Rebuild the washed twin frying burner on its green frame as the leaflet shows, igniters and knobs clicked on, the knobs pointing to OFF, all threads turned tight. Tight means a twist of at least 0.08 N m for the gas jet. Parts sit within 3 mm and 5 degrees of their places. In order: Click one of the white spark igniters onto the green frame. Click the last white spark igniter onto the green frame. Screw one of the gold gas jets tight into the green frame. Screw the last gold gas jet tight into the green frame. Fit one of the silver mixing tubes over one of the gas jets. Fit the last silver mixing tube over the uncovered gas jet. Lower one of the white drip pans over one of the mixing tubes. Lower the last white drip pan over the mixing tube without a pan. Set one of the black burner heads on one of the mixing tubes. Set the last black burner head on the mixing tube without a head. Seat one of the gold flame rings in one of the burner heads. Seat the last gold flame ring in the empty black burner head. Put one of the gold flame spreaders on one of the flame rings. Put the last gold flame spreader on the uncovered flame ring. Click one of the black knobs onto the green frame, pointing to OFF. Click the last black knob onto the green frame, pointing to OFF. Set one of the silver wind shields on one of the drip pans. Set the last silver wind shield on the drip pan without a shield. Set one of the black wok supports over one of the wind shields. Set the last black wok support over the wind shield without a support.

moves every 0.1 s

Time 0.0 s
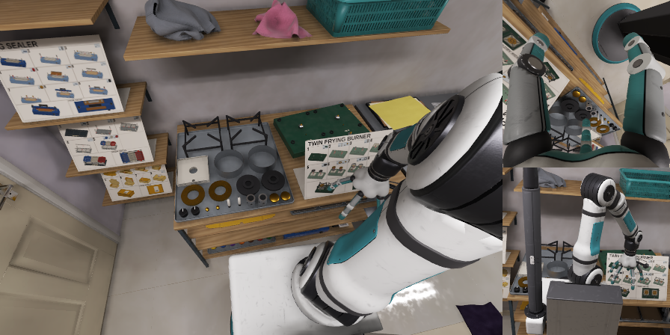C554 R590657333500600500401500487158t500410647i585472647m553573647r447573647l415472647e547526272

hold
R500502500
R500510500e500509501
R501518500e500518500
R501521499e500522500
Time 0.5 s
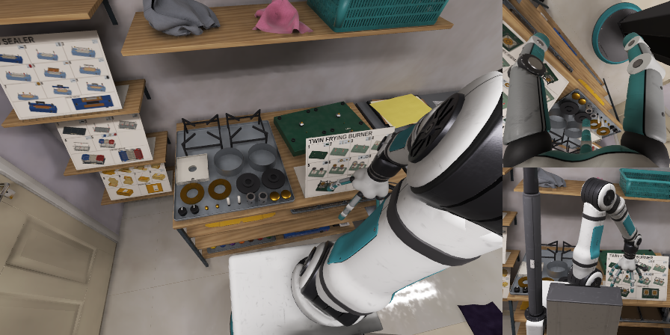C554 R590658333500600500401500487158t500410647i585472647m553573647r447573647l415472647e547525272

R500520500e500520500
R500517500e499519498
R500509500e498513497
hold
hold
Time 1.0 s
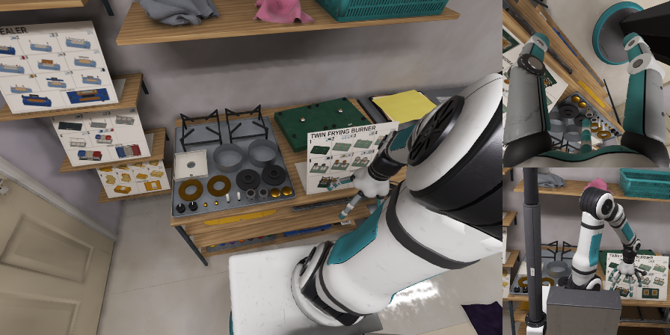C554 R590656334500600500401500487158t500410647i585472647m553573647r447573647l415472647e546526271

R501500499
hold
Rt500501500i499500500l501500500
R494502503500501500500t500504500i496501500m498497500r502497500l504501500
R486504508500503500500t500507500i493502500m496494500r504494500l507502500
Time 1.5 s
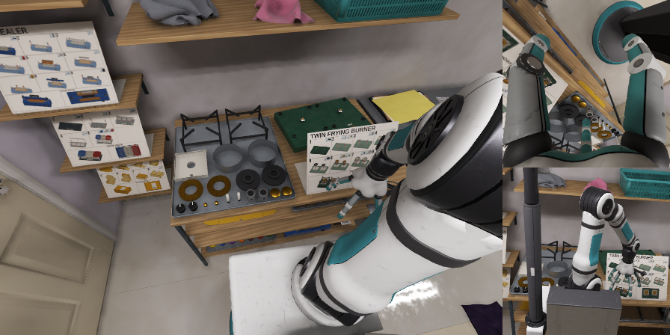C554 R588657335500600500401500488158t500413647i583473647m552571647r448571647l417473647e547526272

R477507513500504500500t500510500i491503500m494492500r506492500l509503500
R469509517500505500500t500510500i490503500m494491500r506491500l510503500
R461511519500507500500t500509500i490504500m494491500r506491500l510504500
R455513519501508501500t500506500i490504500m494491500r506491500l510504500
R452513518501508501500t500505500i490504500m493491500r507491500l510504500
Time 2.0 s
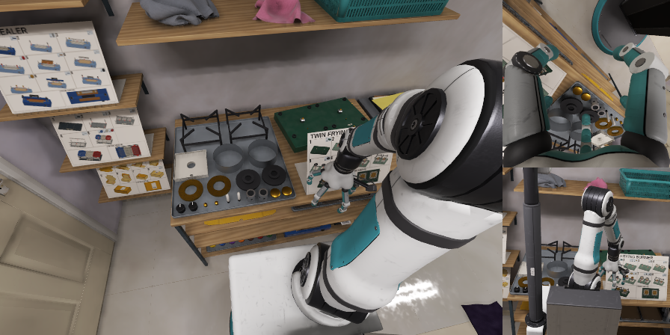C554 R568663344501600500400501500128t500426647i568478647m542558647r458558647l432478647e547527277

R450513517500509501500t500505500i490503500m493491500r507491500l510503500
R450513517500509501500t500506500i490503500m493491500r507491500l510503500
R450514517501508501500t500507500i489503500m493491500r507491500l511503500
R450514516501508501500t500508500i489503500m493491500r507491500l511503500
R450513515501509501500t500509500i489503500m493491500r507491500l511503500
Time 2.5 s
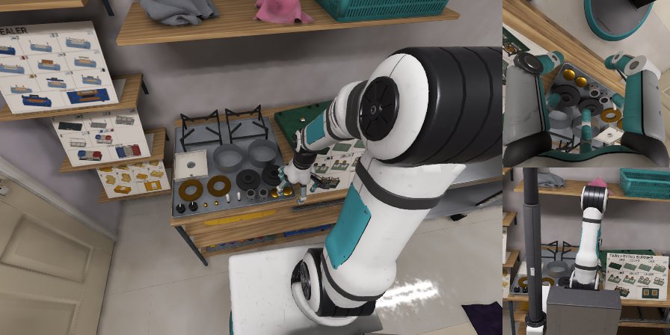C554 R540671354501600500401501517100t500436647i553483647m532545647r468545647l447483647e543529289

R450513515501509501500t500509500i489504500m493490500r507491500l511504500
R450513514500508501500t500509500i489504500m493490500r507490500l511504500
R450513513500508501500t500509500i489504500m493490500r507490500l511504500
R449513512500509501500t500510500i488504500m493490500r507490500l512504500
R449513511501509502500t500511500i488504500m493490500r507490500l512504500
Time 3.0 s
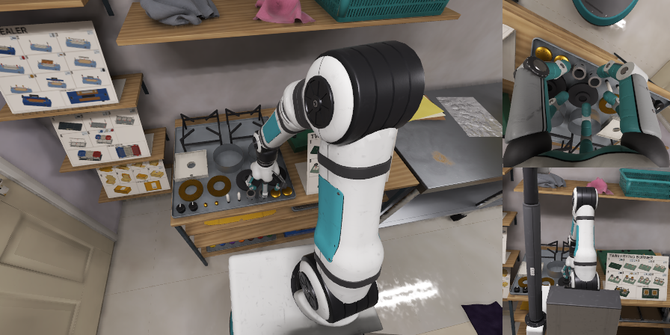C554 R511679361501600499406501533068t500451647i537488647m522531647r478531647l463488647e532534302

R449513510501509502500t500511500i488504500m493490500r507490500l512504500
R449513509500509501500t500511499i488504499m493490499r507490499l512504499
R449513509500508501500t500511499m496495499r504495499l506502499
R452512507500508501500t500511500i494502500m496495500r504495500l506502500
R456511506501507501500t500512500i496501500m497496500r503496500l505501500
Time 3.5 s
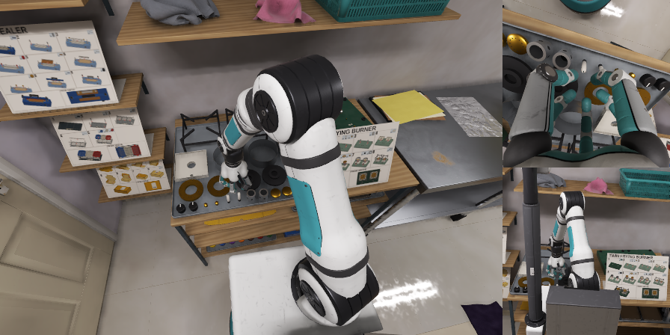C554 R483686366501600499412501548039t500468647i523492647m515520647r485521647l476492647e517543311

R464509504501506501500t500511500m498497500l504501500
R474506502500505501500t500504498i492503497m495493497r505493497l508503497
R486502501t500501500i499500500m500499500r500499500l501500500
R496500500t500502500
Rt500505498i494502497m496495497r504495497l506502497
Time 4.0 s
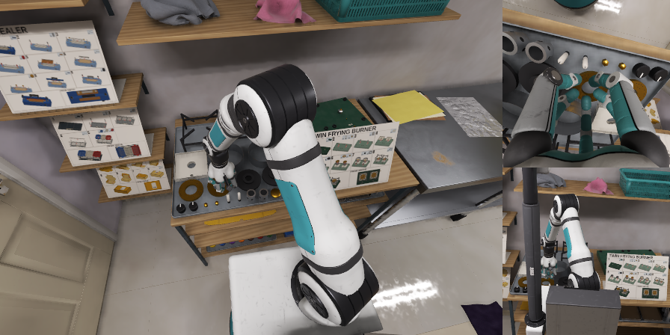C554 R473689368500600500415501553028t500476646i520493646m512517646r488517646l480493646e511548314

Rt500499500i501500500m501501500r499501500l499500500
Rt500501501
Rt500503499i496501498m498497498r502497498l504501498
Rt500512495i486505492m491488492r509488492l515505492
R502498499t500500501i502499501m501502501r499502501l498499501
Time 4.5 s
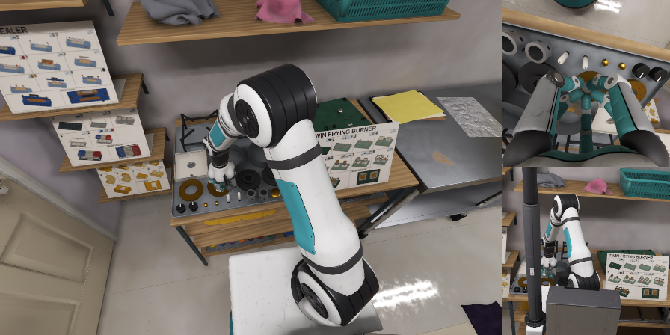C554 R473689368500600500415500553011t500483643i511496642m507510642r493510642l489496642e511548314

Rt500497502
Ri510497505
Rt500498501
Rl498500501
R502502498
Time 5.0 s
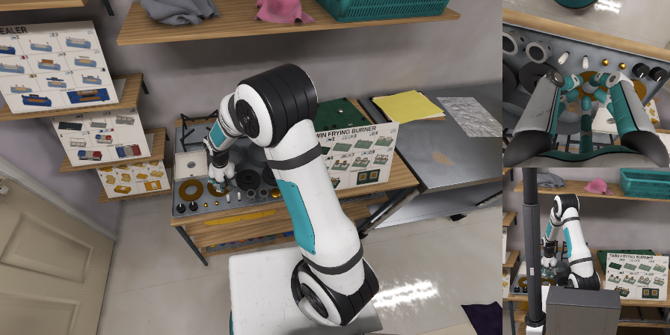C554 R473689368500600500415500553028t500478646i520493646m513517646r487517646l480493646e511548314

R503510496
R504518493
R505523491
R506525490
R505523492
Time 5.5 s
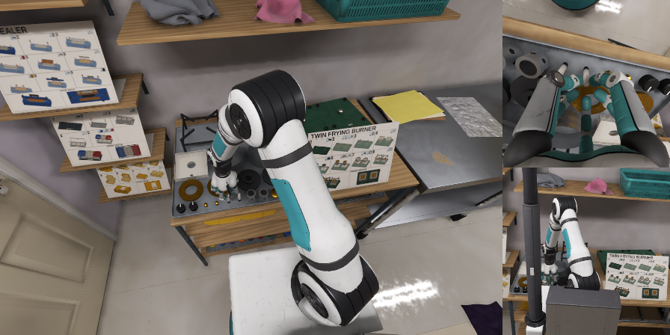C554 R475701364500600500415501553028t500478647i521493646m513517646r487518646l479493647e508552318

R503518495
R502512497
R502509498t500502500i498501500m499499500r501499500l502501500
R501506499t500505500i496502500m497497500r502497500l505502500
R501504499
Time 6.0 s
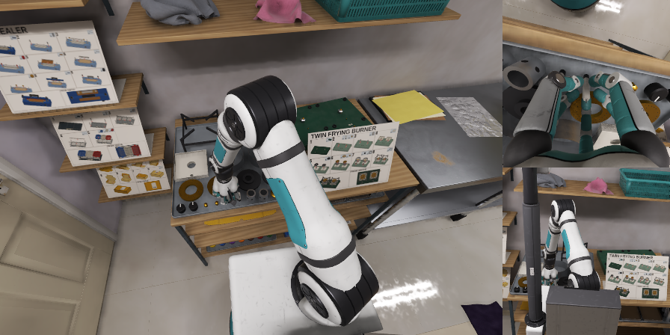C554 R476707363500600500415500553023t500481647i519494647m511516646r488516646l482494647e506556321

R501502499t500505500i495501500m497496500r503496500l505502500
Rt500505500i495501500m498496500r503496500l505502500
Rt500505500i495501500m498496500r503496500l505501500
Rt500505500i495502500m497496500r503496500l506501500
Rt500505500i495502500m497496500r503496500l506502500
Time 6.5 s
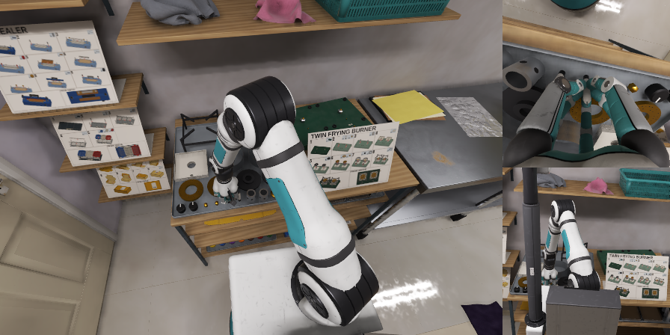C554 R476707363500600500415500553011t500488647i513496647m508511647r492511647l488496648e505557321

Rt500505500i495502500m497496500r503496500l506502500
Rt500503498i496501498m498497498r502497498l505501497
Rt500512492i483505488m490486489r510486489l518505487
Rt500520485i472509477m483476478r517476478l529509476
Rt500524482i467511471m480472472r520473472l534511470
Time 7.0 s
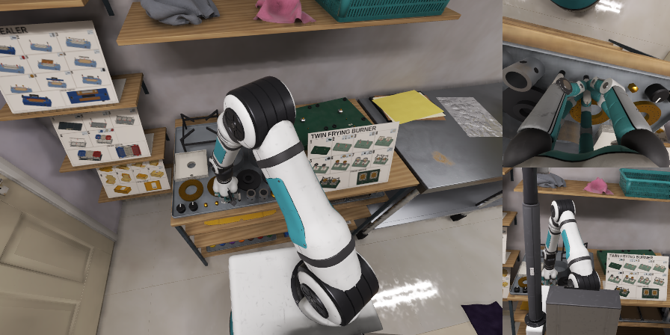C554 R476707363500600500415500553006t500490646i510497646m507510646r493509646l490497647e505557321

Rr519474474l532511472
Ri469510473r519474474
Rt500522484
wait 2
R502492500
R502485500
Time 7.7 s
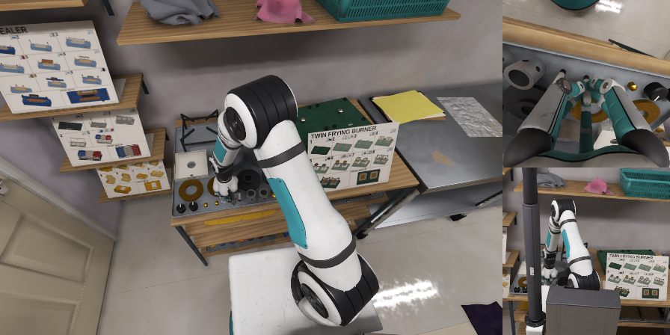C554 R476705363500600500415500553006t500491646i510497646m507510646r493509646l491497646e506556320

R503478502
R505475507501501500500
R513476518500503500500
R520479529500504500500
R523482537500504500500
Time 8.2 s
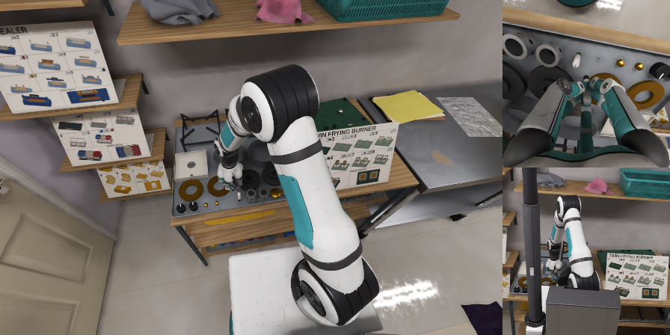C554 R482693374500600500417500556006t500491646i510497646m507510646r493509646l491497646e513550318

R525486540500504500500
R526489541500505500500
R527492542500505500500
R527494542500505500500
R527495542500505500500
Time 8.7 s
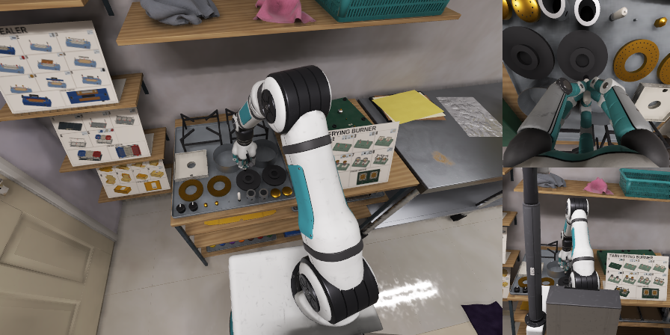C554 R496689397500600499423500564006t500491646i510497646m507510646r493509646l491497646e521555327

R527495542501505499500
R527495541501505499500
R526495540501505500500
R525496538501505500500r520475474
R520497531500504500500
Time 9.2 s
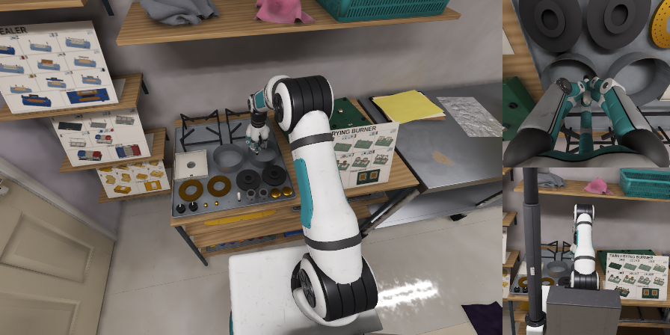C554 R510687419500600499430500571006t500491646i510497646m507510646r493509646l491497646e527564337

R515498523500503500500
R509498512
hold
R501498498501500500500
hold
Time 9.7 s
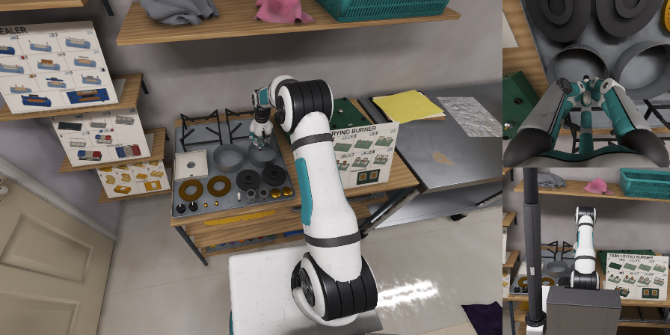C554 R513687424500600500431500572006t500491646i510497646m507510646r493509646l491497646e529568340

hold
B502495500
B506486501
B510476502
R504500501 B514468502
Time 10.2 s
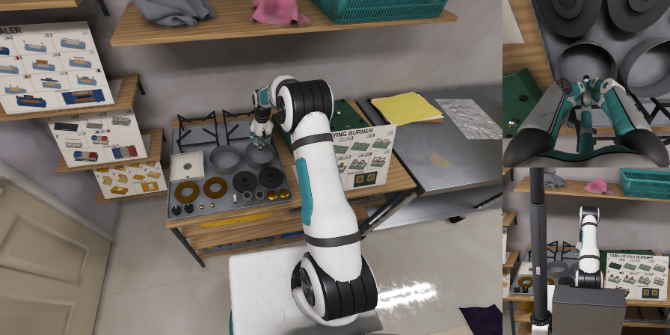C554 R514686425500600500431500572006t500491646i510497646m507510646r493509646l491497646e529568339

B518460503
B521453503
B523447504
Rm481472472r520475474 B524443504
B526441504
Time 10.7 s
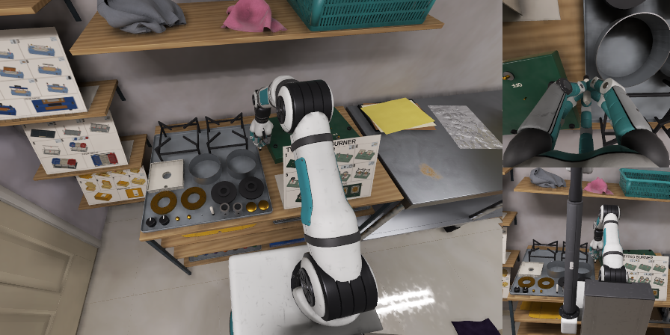C554 R513687424500600500431500572006t500491646i510497646m507510646r493509646l491497646e527568338

B526440504
B526440504
B525442504
B523446504
B521452503
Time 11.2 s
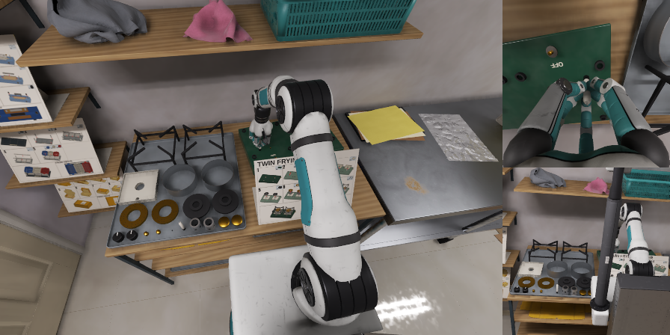C554 R513687424500600500431500572006t500491646i510497646m507510646r494509646l491497646e526568338

B518458503
B515466502
B511475502
B507484501
B503493501
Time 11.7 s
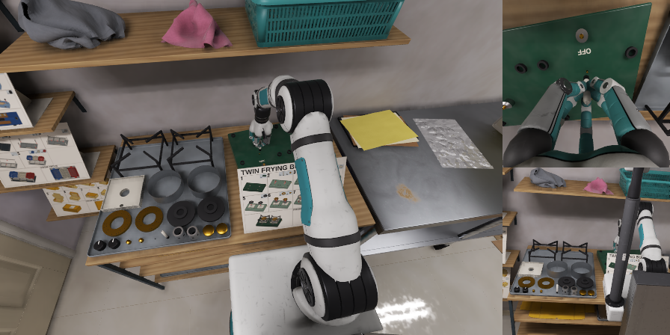C554 R513687424500600500431500572006t500491646i510497646m507510646r494509646l491497646e528568339

hold
hold
hold
hold
hold
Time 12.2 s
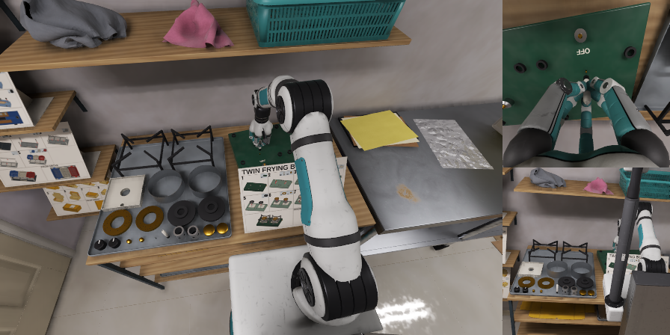C554 R513687424500600500431500572006t500491646i510497646m507510646r494509646l491497646e529568340

hold
Rt500521485m480472471r521475474l531511473
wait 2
R501505499
R501510498
R501510498
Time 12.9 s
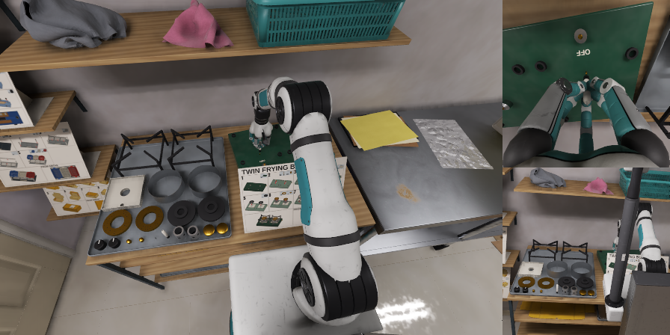C554 R513689424500600500431500572006t500491646i510497646m507510646r494509646l491497646e529569341

R501507498
R501503498
R501500499
hold
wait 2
R502500499
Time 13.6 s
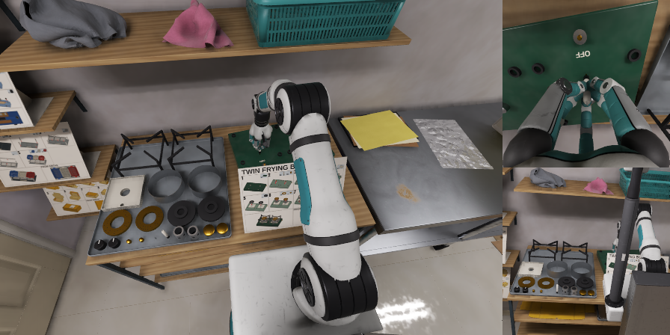C554 R513691424500600500431500572006t500491646i510497646m507510646r494509646l491497646e529571341

R502501499
R502502499
R501503499
R501504499
R501504499
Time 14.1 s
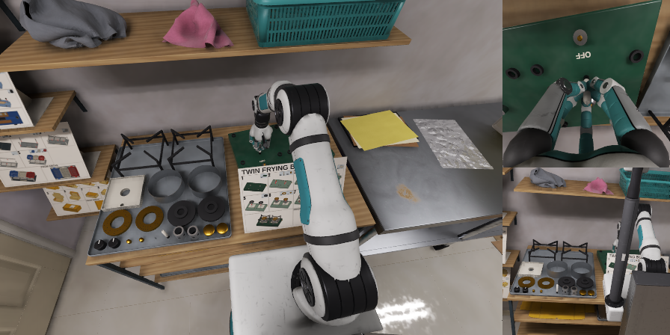C554 R513693424500600500431500572006t500491646i510497646m507510646r494509646l491497646e529572342

R501504499
R501505499
R501505499
R501505499
R501507499i470511474
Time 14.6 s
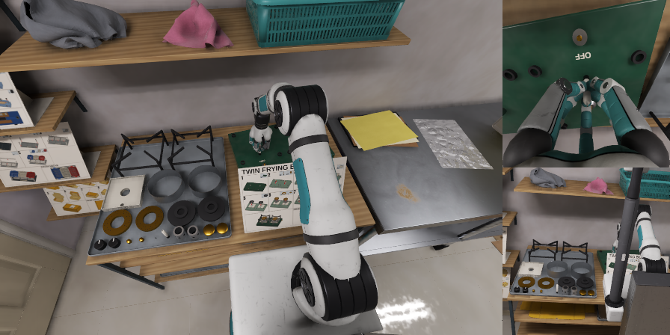C554 R513695425500600500431500572006t500491646i510497646m507509646r494509646l491497646e529573343

R501509499
hold
Rt500522483i469510473m481473474r519474474l532510472
hold
hold
R501502498
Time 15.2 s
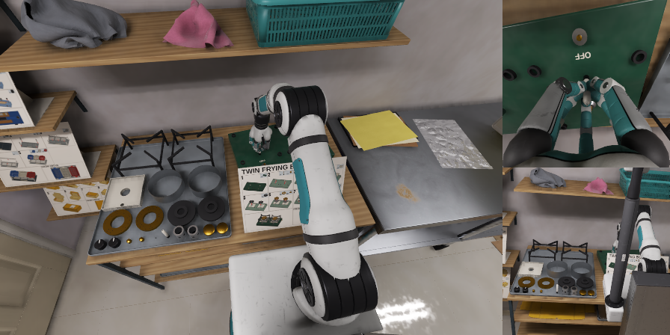C554 R513695425500600500431500572006t500490645i510497646m507509646r494509645l491497646e529573344

R502498498
R501497499
R501497499
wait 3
R501496499t500512493i483506489m489485489r510486489l518506488
Rt500501500i499500500m500499500r500499500l501500500
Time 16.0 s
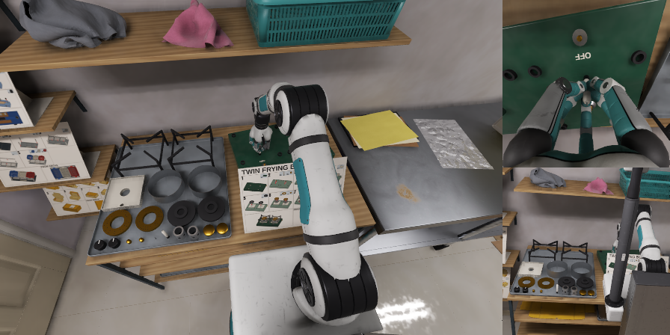C554 R513695424500600500431500572006t500490645i510496646m507509646r493509646l491497646e529572342

Rt500499500i501500500m500501500r500501500l499500500
hold
Rt500500499i500500499m500500499r500500499l500500499
Rt500500499i500500499m500500499r500500499l500500499
Rt500496499i504499499m503503499r497503499l496499499
Rt500493499i507498499m504505499r496506500l492498499
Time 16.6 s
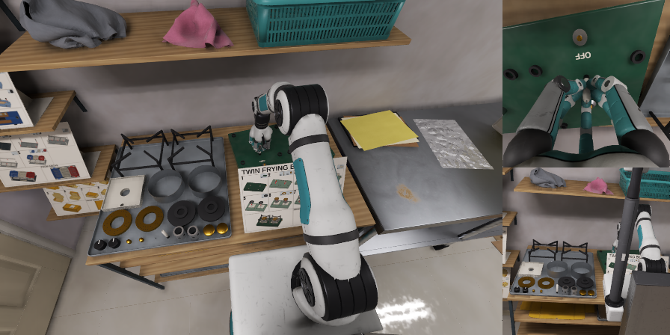C554 R513694424500600500431500572012t500487646i513495646m508512646r492511646l488496647e529572342

Rt500492500m503505500r496505501
Rt500496501i504499501m502503501r498503501l495499501
R501498499
R501491499
R500482498t500498500i502500500m501502500r499502500l499499500
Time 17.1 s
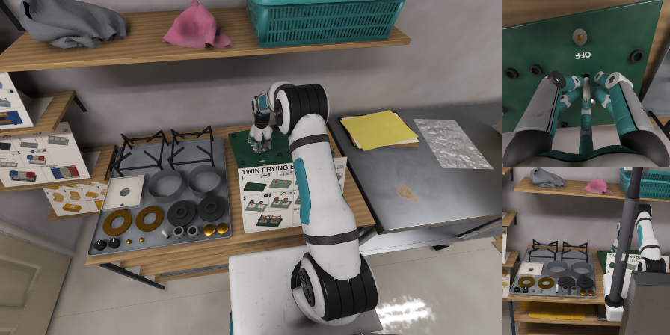C554 R513693424500600500431500572024t500480646i519494647m512516647r489516646l480494647e529571341

R497473497
R491467495
R479471490500498500500l499500500
R468480484500497500500
R460489478500497500500
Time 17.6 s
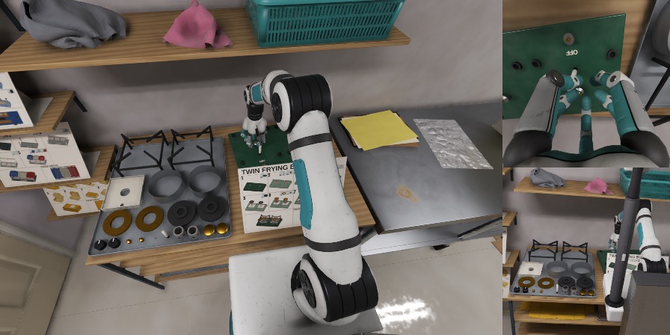C554 R503679420500600500429500571028t500478646i521494646m513518646r488517646l479493647e525563335

R457495474500497500500
R458498470499497500500
R460498468499497501500
R462498466500496501500
R463499464500496500500
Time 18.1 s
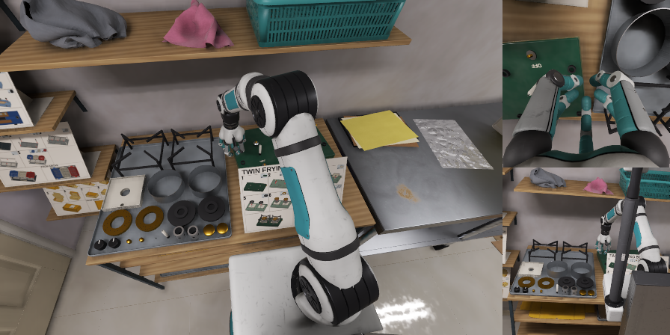C554 R480678404500600500425500566028t500478646i521494646m513518646r487517646l479493647e515557327

R464501462500497500500
R466503461500497501500
R468505460499497501500
R469506459499497500500
R469507458500496500500
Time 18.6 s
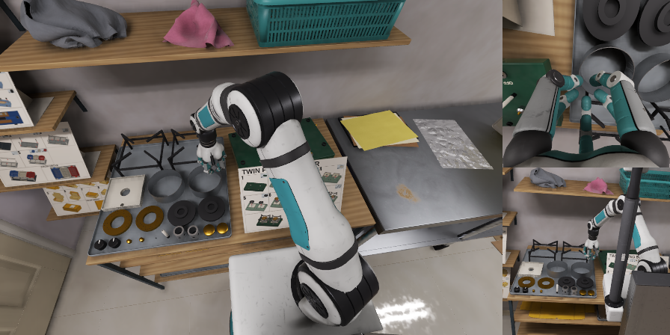C554 R460680382501600500421501561028t500478646i521494646m513518646r487517646l479493647e506553318

R469507458500496501500
R470506458500497501500
R471506458500497500500
R471507458499497500500
R470507458499497501500
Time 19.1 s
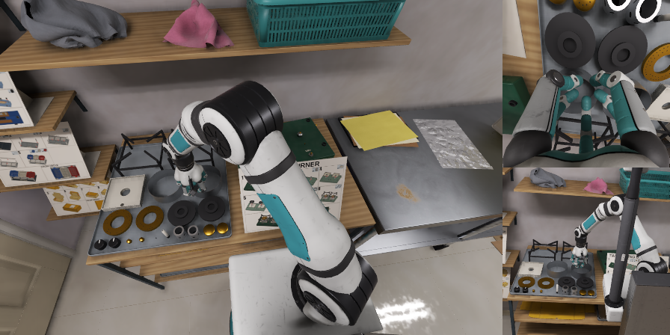C554 R443685359501600500417500556028t500478646i521494646m513518646r487517646l479493647e498552309

R469507459500496501500
R468506459500496500500
R467506460500497500500
R467506462500497501500
R469508466499497501500
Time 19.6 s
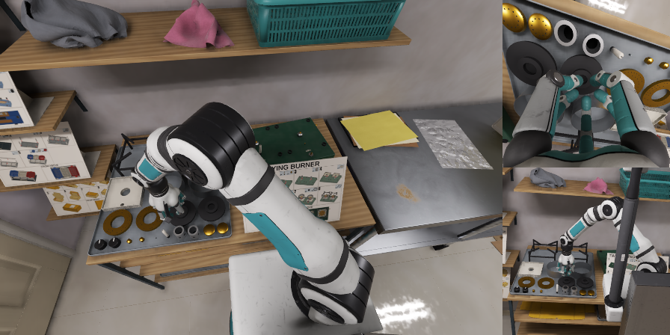C554 R424689337501600501414500551028t500478646i521494646m513518646r487517646l479493647e487555300

R471508471499497501500
R478510478
R486511486500499500500
R494508493
R499502497500499501500
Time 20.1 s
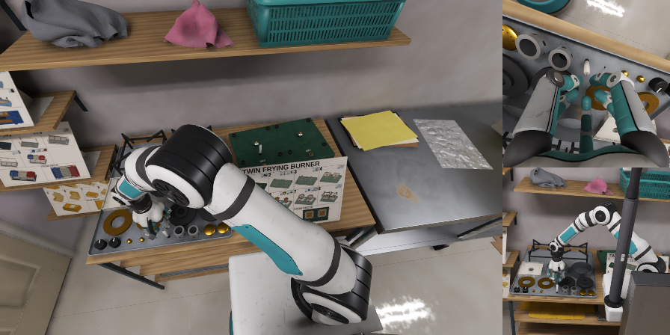C554 R413695327501600500412501548028t500478646i521494646m513518646r488517646l479493647e480561296

hold
hold
R504508495
R505517491
R505519491
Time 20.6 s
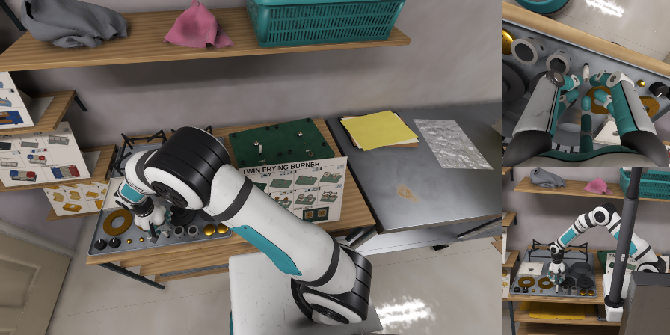C554 R414698325500600500412500547028t500478646i521494646m513518646r488517646l479493647e479562296

R505518493
R504515495
R502511498t500501500i498500500m500499500r501499500l502501500
R502507499t500504500i495501500m498496500r502496500l505502500
R501505499
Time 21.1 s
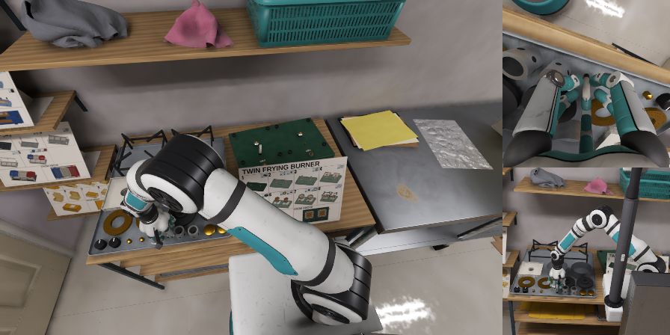C554 R415706323500600500412500547026t500479646i520494647m512517646r488517646l481494647e476566296

R501502499t500504500i495501500m497496500r503496500l506501499
Rt500504500i495502500m497496500r503496500l506501499
Rt500504500i495502500m497496500r503496500l505501500
Rt500504500i495502500m497496500r503496500l504502500
Rt500504500i495502500m497496500r503496500l504502500
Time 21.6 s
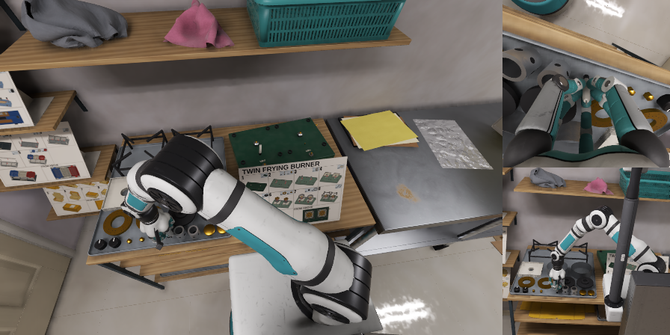C554 R415707323500600500412500547012t500485646i513496647m509512647r492511647l488496647e476566296

Rt500504501m497496500r503496500l503501500
Rt500504500i499500499r501499499l501500499
Rt500504497i491503495m495493495r505493495l509503495
Rt500514490i478507484m487482485r513482485l522507485
Rt500521484i468510474m481474474r519474475l532510475
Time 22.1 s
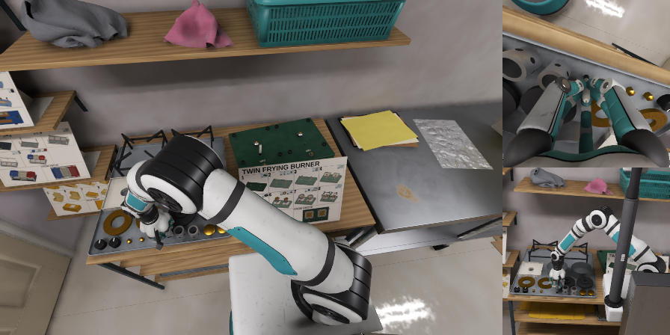C554 R415707323500600500412500547007t500488646i511496647m507509647r493509646l489496647e476566296

Rt500523483i466511471m480473472r520473472l533511471
Ri467511472r520473473l532511472
hold
hold
R501491500
